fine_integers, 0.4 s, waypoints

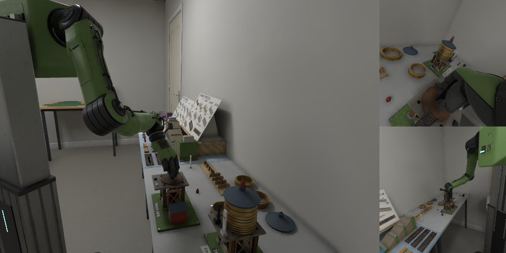R 196 -440 137, 5 -10 -99, -53 -85 6, 8, tips 15 35 124, 24 58 125, 6 57 125, -10 43 56. Base. Camera -434 -819 524, 87 42 -26, 44 -90 3
19620,-43958,13730,29357,-8400,1244,781,1546,3493,12380,2405,5813,12498,573,5736,12456,-999,4299,5555,0,0,0

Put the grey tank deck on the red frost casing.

19616,-44024,12963,29358,-8543,1242,0,1639,4444,12096,2282,5255,12316,635,5304,12236,-996,4260,5589,-1,0,0
